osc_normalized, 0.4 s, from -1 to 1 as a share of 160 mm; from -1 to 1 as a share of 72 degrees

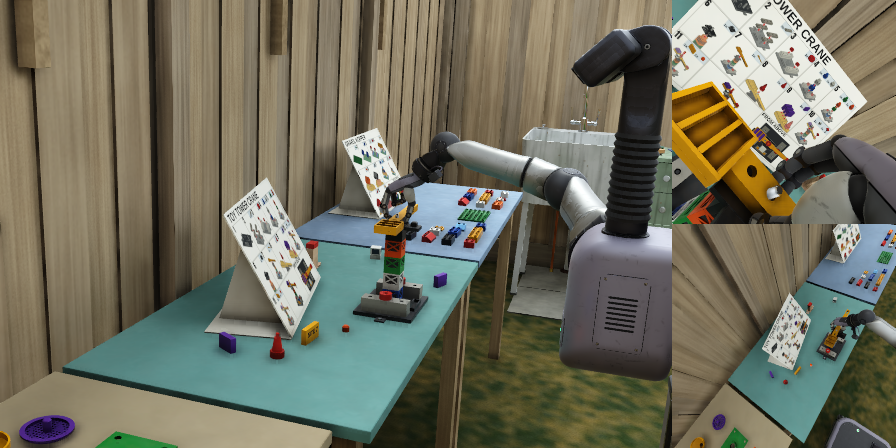R 529 -497 220, 1 0 -100, 100 1 1, 24, tips 14 20 105, 20 57 105, 6 56 106, -9 36 47. Base. Camera 111 1232 651, 30 -92 -25, -95 -32 4

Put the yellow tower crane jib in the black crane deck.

[0.025, 0.063, 0.352, 0.002, 0.001, 0.156, -0.22, 0.001, -0.097, 0.001, 0.000, 0.096, 0.001, 0.001, 0.095, 0.002, 0.000, -0.007, 0.026, 0.000, 0.000, 0.000]
